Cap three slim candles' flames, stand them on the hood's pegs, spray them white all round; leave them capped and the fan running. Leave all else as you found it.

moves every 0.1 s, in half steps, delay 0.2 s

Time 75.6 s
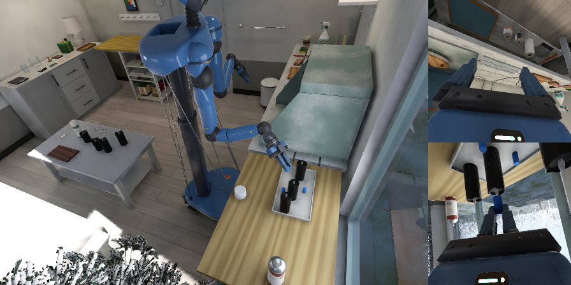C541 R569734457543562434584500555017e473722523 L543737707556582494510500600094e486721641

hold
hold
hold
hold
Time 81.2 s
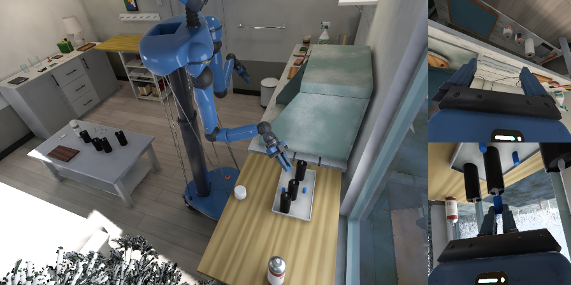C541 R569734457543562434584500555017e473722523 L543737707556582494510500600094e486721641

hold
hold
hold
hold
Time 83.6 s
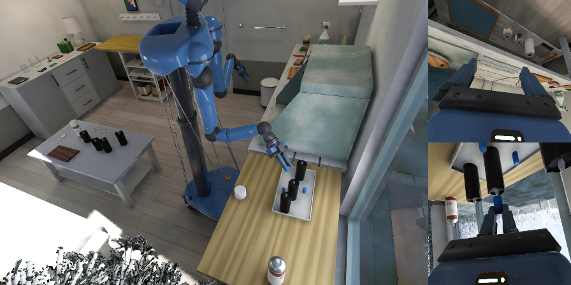C541 R569734457543562434584500555017e473722523 L543737707556582494510500600094e486721641

hold
hold
hold
hold
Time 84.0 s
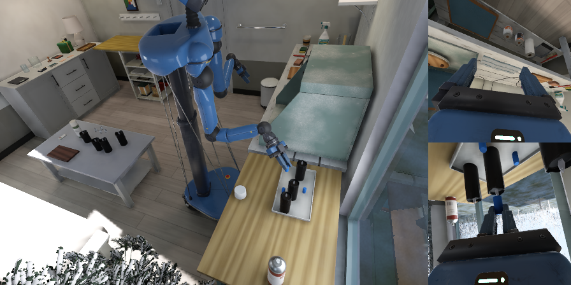C541 R569734457543562434584500555017e473722523 L543737707556582494510500600094e486721641

hold
hold
hold
hold
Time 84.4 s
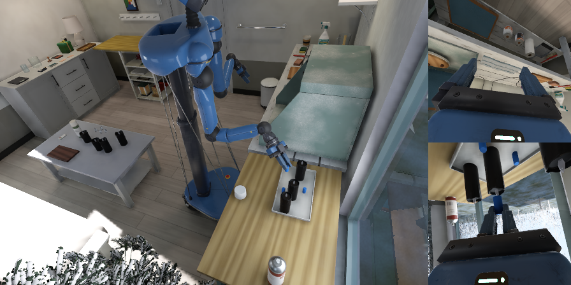C541 R569734457543562434584500555017e473722523 L543737707556582494510500600094e486721641

R506496489
R514496473
R525496455500500502500
R531498442
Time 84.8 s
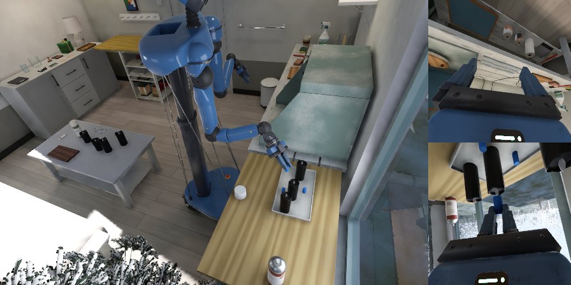C541 R570733455543562434584499555017e475721522 L543737707556582494510500600094e486721641

R528500451
R517504467500498500500
R508502485
hold
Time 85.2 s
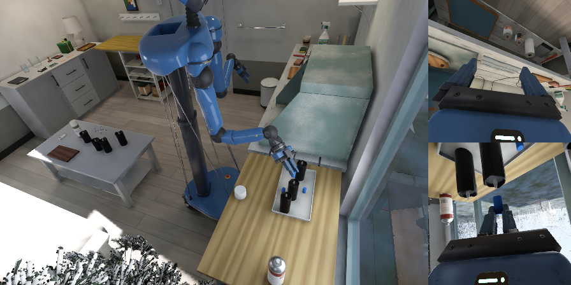C541 R576733444543563435584500555017e483721517 L543737707556583494510500600094e486721641

hold
hold
hold
hold
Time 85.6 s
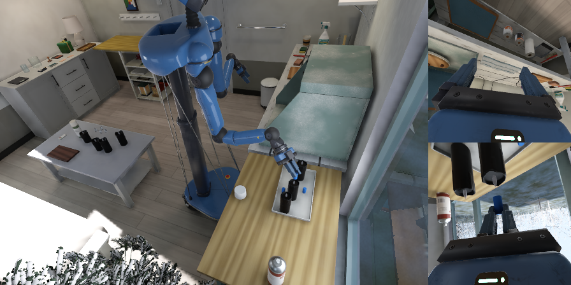C541 R577733443543562435583500555017e484720517 L543737707556582494510500600094e486721641

hold
hold
hold
hold
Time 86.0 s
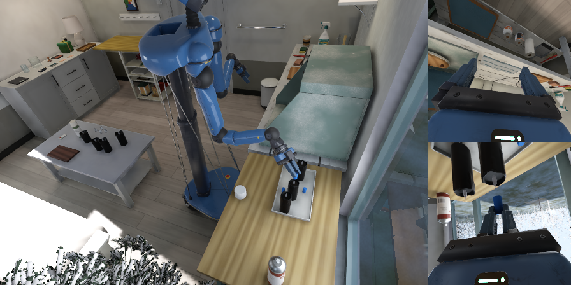C541 R577733443543562435583500555017e484720517 L543737707556582494510500600094e486721641

hold
hold
hold
hold
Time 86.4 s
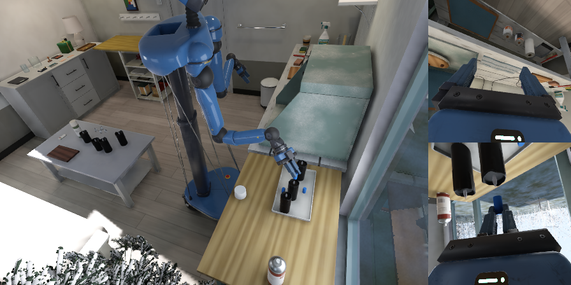C541 R577733443543562435583500555017e484720517 L543737707556582494510500600094e486721641

hold
hold
hold
hold
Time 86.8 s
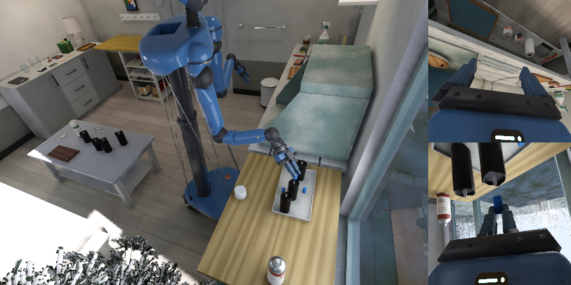C541 R577733443543562435583500555017e484720517 L543737707556582494510500600094e486721641

hold
hold
hold
hold
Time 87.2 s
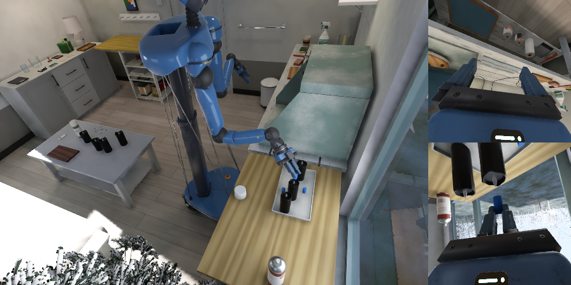C541 R577733443543562435583500555017e484720517 L543737707556582494510500600094e486721641

hold
hold
hold
hold
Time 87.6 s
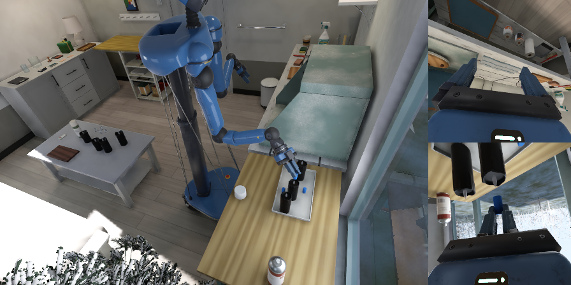C541 R577733443543562435583500555017e484720517 L543737707556582494510500600094e486721641

hold
hold
hold
hold
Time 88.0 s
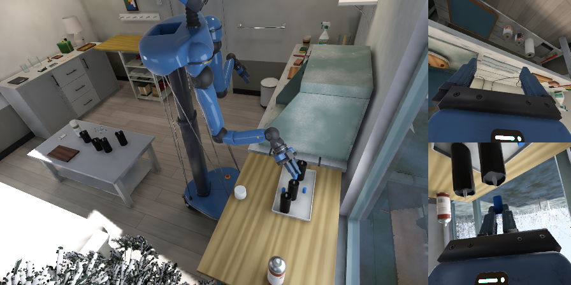C541 R577733443543562435583500555017e484720517 L543737707556582494510500600094e486721641

hold
hold
hold
hold
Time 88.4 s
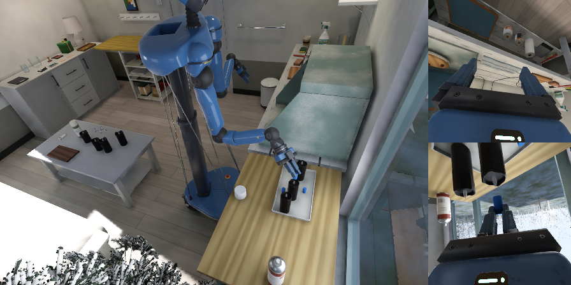C541 R577733443543562435583500555017e484720517 L543737707556582494510500600094e486721641

hold
hold
hold
hold
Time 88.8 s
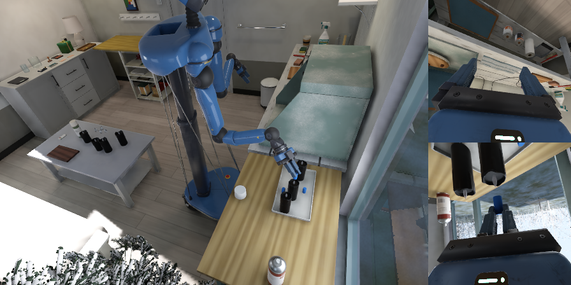C541 R577733443543562435583500555017e484720517 L543737707556582494510500600094e486721641

hold
hold
hold
hold
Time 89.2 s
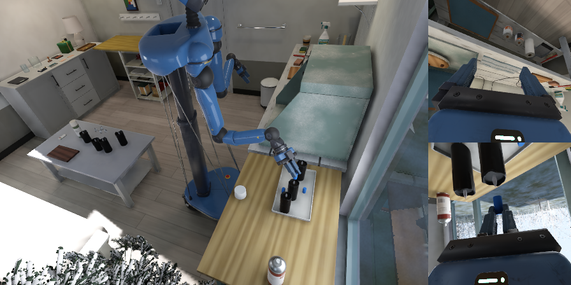C541 R577733443543562435583500555017e484720517 L543737707556582494510500600094e486721641

hold
hold
hold
hold
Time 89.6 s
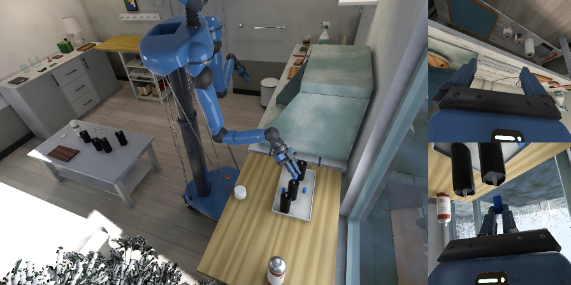C541 R577733443543562435583500555017e484720517 L543737707556582494510500600094e486721641

hold
hold
hold
hold
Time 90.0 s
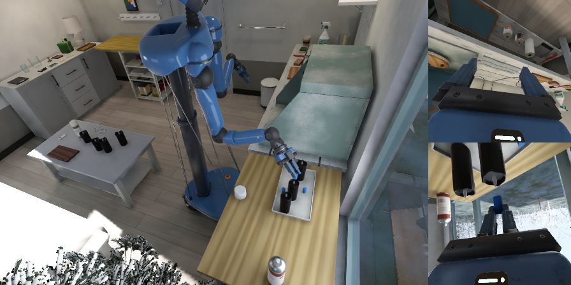C541 R577733443543562435583500555017e484720517 L543737707556582494510500600094e486721641

hold
hold
hold
hold
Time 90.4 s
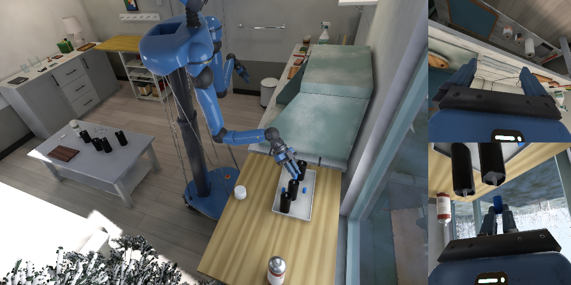C541 R577733443543562435583500555017e484720517 L543737707556582494510500600094e486721641

hold
hold
hold
hold
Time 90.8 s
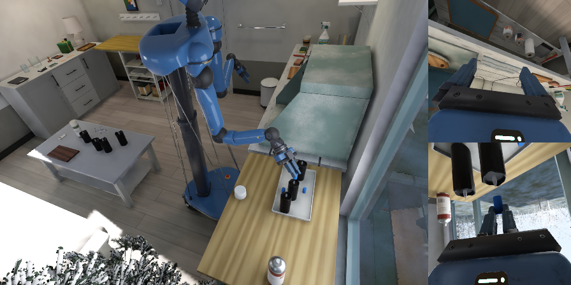C541 R577733443543562435583500555017e484720517 L543737707556582494510500600094e486721641

hold
hold
hold
hold
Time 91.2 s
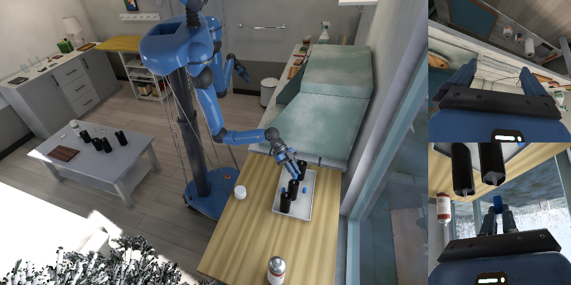C541 R577733443543562435583500555017e484720517 L543737707556582494510500600094e486721641

hold
hold
hold
hold
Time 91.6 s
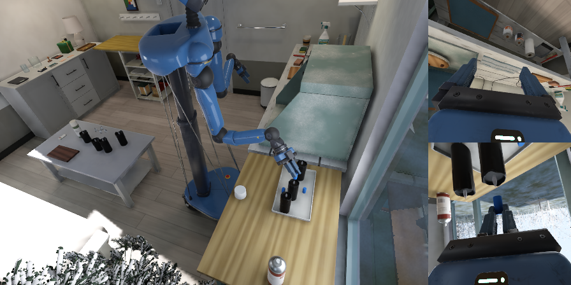C541 R577733443543562435583500555017e484720517 L543737707556582494510500600094e486721641

hold
hold
hold
hold
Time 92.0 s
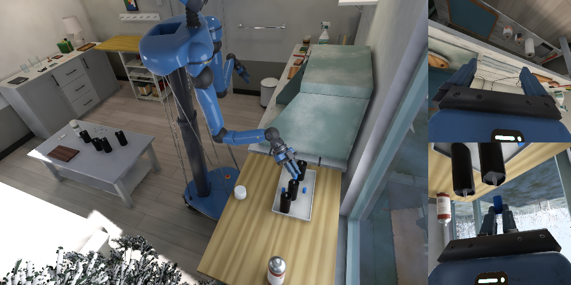C541 R577733443543562435583500555017e484720517 L543737707556582494510500600094e486721641

hold
hold
hold
hold
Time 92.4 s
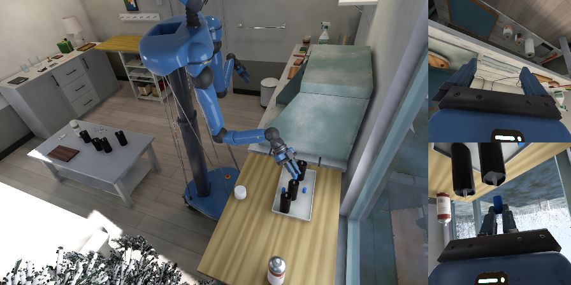C541 R577733443543562435583500555017e484720517 L543737707556582494510500600094e486721641

hold
hold
hold
hold
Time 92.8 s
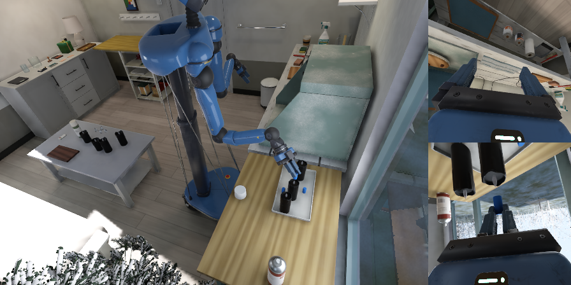C541 R577733443543562435583500555017e484720517 L543737707556582494510500600094e486721641

R498506502502500502500
R497512505505500503500
R499522504507502505500
R498530502507502505500
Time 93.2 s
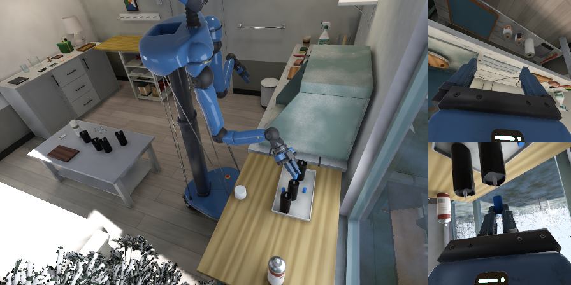C541 R576734444543563436583500555017e484720517 L543737707556582494510500600094e486721641

R498528502
R498524500
R500522500
R500522500
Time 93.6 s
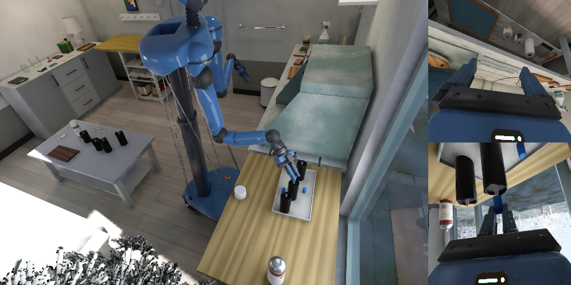C541 R576740444540567438584501555017e484721517 L543737707556582494510500600094e486721641

R498522500
R500518500
R500518500
R500516500
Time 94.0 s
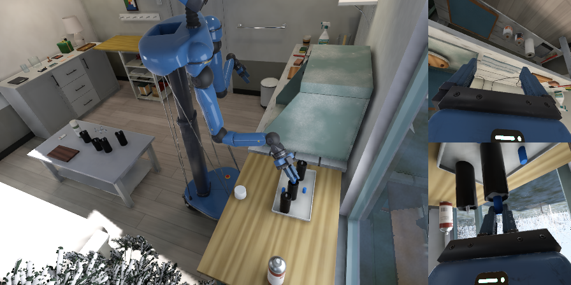C541 R576744444541566437584501555017e483721518 L543737707556582494510500600094e486721641

hold
hold
R498508502
R498500502
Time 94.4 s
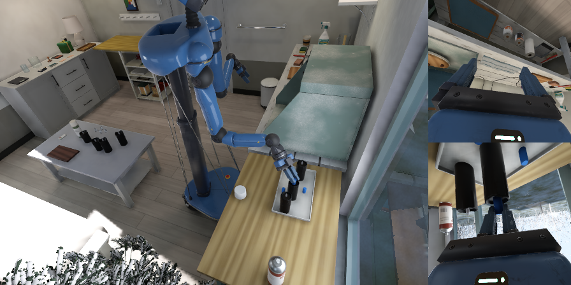C541 R576745444541565436584500555017e483721518 L543737707556582494510500600094e486721641

R500492500
R500486500
R500486500
hold
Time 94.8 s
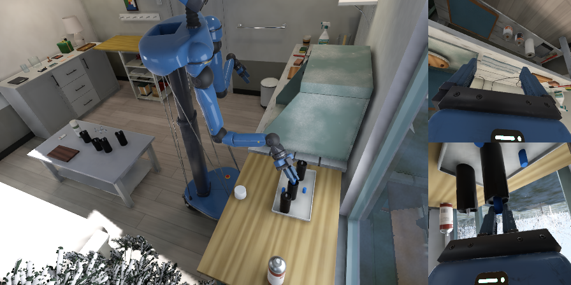C541 R576744444540567438584501555017e483721517 L543737707556583494510500600094e486721641

hold
hold
hold
hold
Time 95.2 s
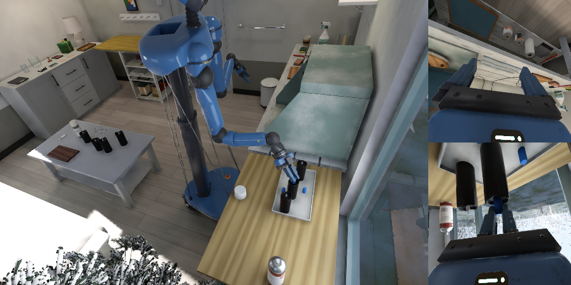C541 R576743444540567438584501555017e483721517 L543737707556582494510500600094e486721641

hold
hold
hold
hold
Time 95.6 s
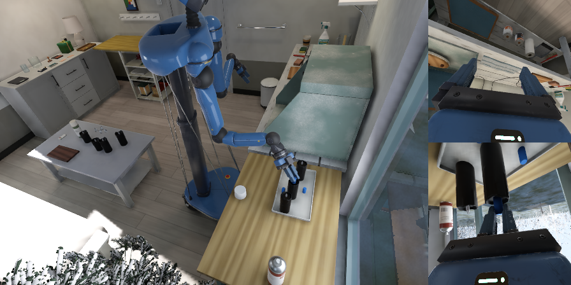C541 R576743444540567438584501555017e483721517 L543737707556582494510500600094e486721641

hold
hold
hold
hold
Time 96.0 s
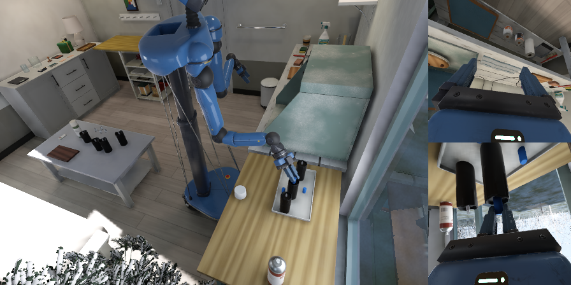C541 R576743444540567438584501555017e483721517 L543737707556582494510500600094e486721641

hold
hold
hold
hold
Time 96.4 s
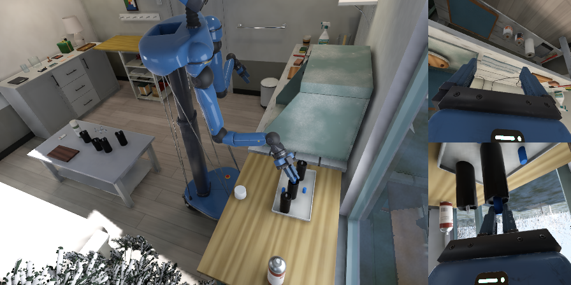C541 R576743444540567438584501555017e483721517 L543737707556582494510500600094e486721641

hold
hold
hold
hold
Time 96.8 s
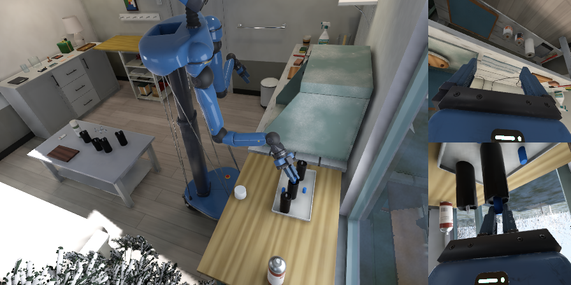C541 R576743444540567438584501555017e483721517 L543737707556582494510500600094e486721641

hold
hold
hold
hold
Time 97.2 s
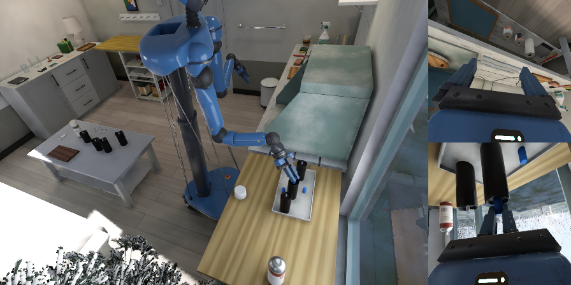C541 R576743444540567438584501555017e483721517 L543737707556582494510500600094e486721641

hold
hold
hold
hold
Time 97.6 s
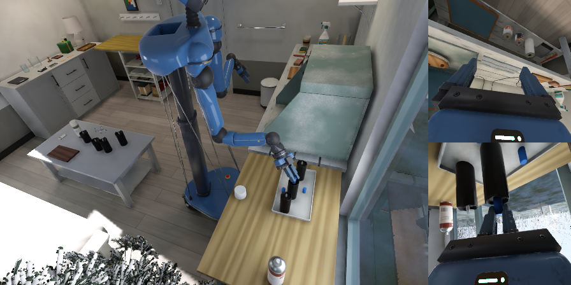C541 R576743444540567438584501555017e483721517 L543737707556582494510500600094e486721641

hold
hold
hold
hold
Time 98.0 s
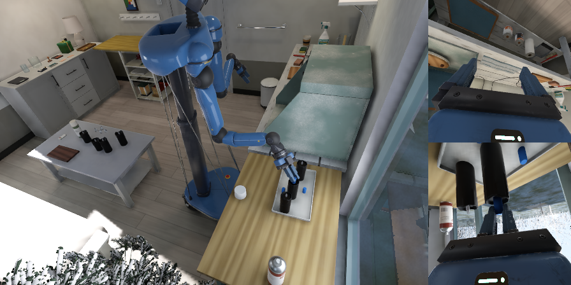C541 R576743444540567438584501555017e483721517 L543737707556582494510500600094e486721641

hold
hold
hold
hold
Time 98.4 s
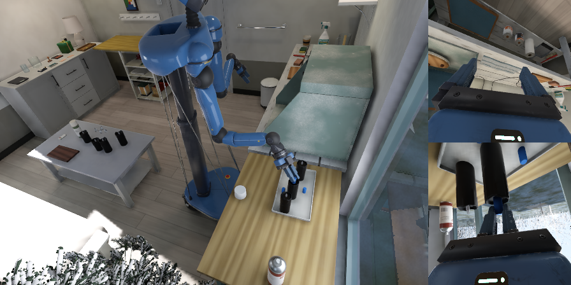C541 R576743444540567438584501555017e483721517 L543737707556582494510500600094e486721641

R500510500
R500518500
hold
R500502500500500500514
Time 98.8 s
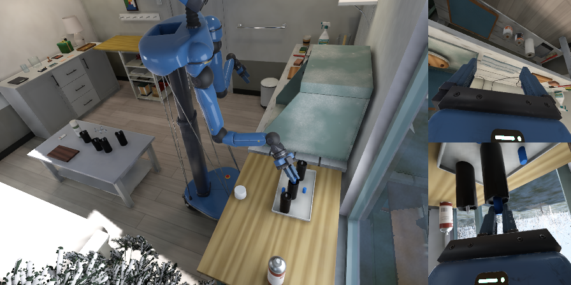C541 R576745444540567438584501555017e483721518 L543737707556582494510500600094e486721641

R500500500
hold
hold
hold
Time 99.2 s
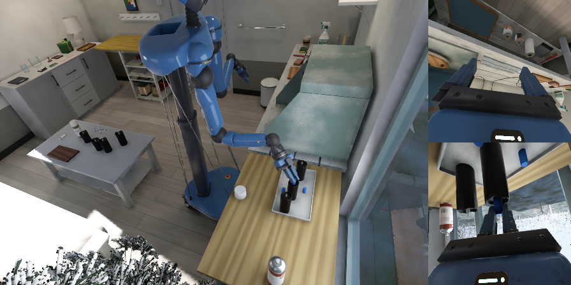C541 R576745444541566437584500555017e483721518 L543737707556582494510500600094e486721641

hold
hold
R500488500
R500478500502498500500
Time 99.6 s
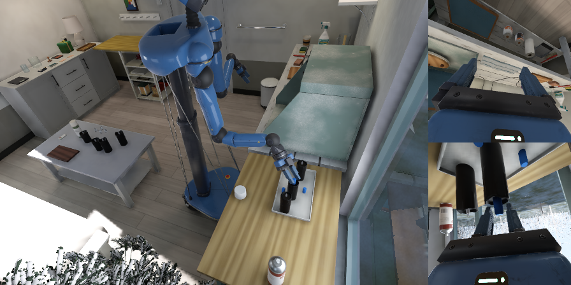C541 R576745444540567437584501555031e483721518 L543737707556582494510500600094e486721641

R498476502502496502500
R495480505503494504500
R490494512507490505500
R483510519511484508503
